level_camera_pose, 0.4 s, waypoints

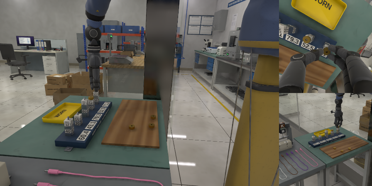R -221 250 865, 0 100 0, -32 0 95, 12, tips 0 -17 176, 15 17 177, -15 18 178. Base. Camera 373, 1 31 95, 100 -3 0
R445563466500600500468500595012t500500500i500500500m500500500 B500500500

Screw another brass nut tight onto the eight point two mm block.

R444562466500600500544500590000t500513495i500491497m500489496
